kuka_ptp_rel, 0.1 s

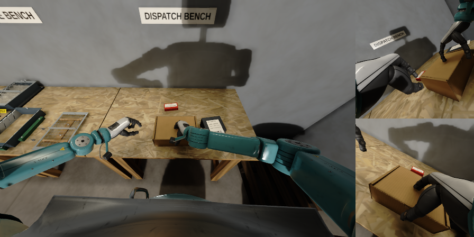R joints 49 23 -84 104 11 -64 93, 421 23 98, 3 34 -94, 100 6 5, 81, tips 15 0 125, 21 94 126, 5 97 125. L joints 12 66 -47 113 -62 -3 127, 420 217 147, 37 -44 -82, -74 39 -55, 10, tips 16 -29 125, 16 -65 125, 6 -43 74. Torso joints 491. Base. Head 2 51. Camera 97 3 643, 63 3 -78, 4 -100 0

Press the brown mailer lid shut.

R: PTP_REL {A1 0.71, A2 0.24, A3 0.77, A4 1.72, A5 1.10, A6 -1.71, A7 -0.46}
R: GRIP(80.2)
R: SET_middle({middle_x -0.4, middle_y -1.0, middle_z 0.3})
L: PTP_REL {A1 -0.23, A2 0.06, A3 0.16, A4 0.14, A5 -0.07, A6 -0.06, A7 0.01}
L: GRIP(9.7)
